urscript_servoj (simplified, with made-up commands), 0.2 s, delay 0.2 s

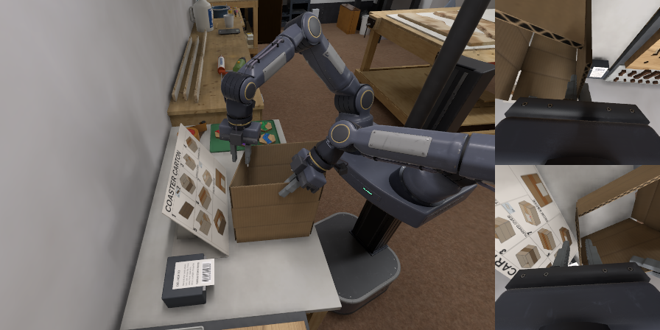R joints -4 41 16 68 -29 76 -24, 574 -133 1098, 4 5 -100, -75 66 0, 30. L joints 19 45 61 111 87 -53 -115, 517 22 1071, 57 -23 -79, 37 93 0, 3. Torso joints 584. Base. Camera 798 390 1591, -31 -67 -68, -89 45 -3
right: servoj([-0.0774, 0.7209, 0.2778, 1.1938, -0.4996, 1.3237, -0.4160])
right: rq_move(184)
left: servoj([0.3237, 0.7786, 1.0696, 1.9391, 1.5251, -0.9167, -1.9989])
left: rq_move(248)
set_torso([0.584])
set_base([0.000, 0.000, 0.0000])

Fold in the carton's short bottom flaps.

right: servoj([-0.0675, 0.7318, 0.2720, 1.2150, -0.5027, 1.2916, -0.4138])
right: rq_move(254)
left: servoj([0.3235, 0.7791, 1.0701, 1.9377, 1.5280, -0.9175, -2.0013])
left: rq_move(255)
set_base([0.000, 0.000, 0.0001])
